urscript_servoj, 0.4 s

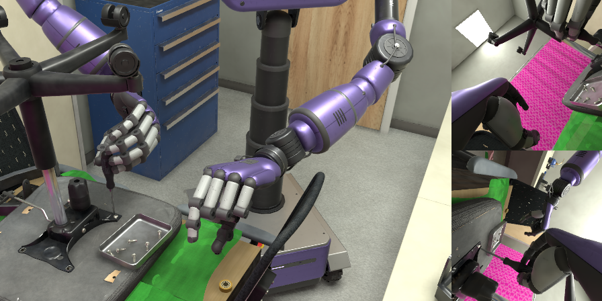R joints 2 92 -63 134 -61 -70 52, 535 -658 915, 71 -67 -22, 69 72 6, 26, tips 27 56 218, 37 107 219, 7 109 219, -21 102 213, -48 106 191. L joints 59 -15 -92 49 119 19 -68, 811 -474 846, 55 -51 -66, -27 64 -72, 45, tips 27 -33 218, 27 -132 220, 11 -76 130, -17 -71 116, -37 -68 104. Torso joints 508. Camera 1647 -705 1605, -81 26 -52, 29 96 2
servoj([0.0295, 1.6060, -1.0990, 2.3351, -1.0621, -1.2210, 0.9122]) # right
rq_move(216) # right
set_thumb([0.027, 0.056, 0.218]) # right
set_index([0.037, 0.107, 0.219]) # right
set_middle([0.007, 0.109, 0.219]) # right
set_ring([-0.021, 0.102, 0.213]) # right
set_little([-0.048, 0.106, 0.191]) # right
servoj([1.0278, -0.2668, -1.6143, 0.8501, 2.0773, 0.3304, -1.1876]) # left
rq_move(187) # left
set_thumb([0.027, -0.033, 0.218]) # left
set_index([0.027, -0.132, 0.220]) # left
set_middle([0.011, -0.076, 0.130]) # left
set_ring([-0.017, -0.071, 0.116]) # left
set_little([-0.037, -0.068, 0.104]) # left
set_torso([0.508])

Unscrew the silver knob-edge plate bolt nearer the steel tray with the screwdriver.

servoj([0.0996, 1.3424, -1.0165, 2.3737, -0.7965, -1.5235, 0.5786]) # right
rq_move(238) # right
set_thumb([0.029, 0.084, 0.209]) # right
set_index([0.036, 0.089, 0.213]) # right
set_middle([0.008, 0.099, 0.215]) # right
servoj([1.0274, -0.2675, -1.6140, 0.8486, 2.0773, 0.3301, -1.1878]) # left
set_index([0.026, -0.131, 0.220]) # left
set_middle([0.011, -0.076, 0.129]) # left
set_ring([-0.018, -0.071, 0.115]) # left
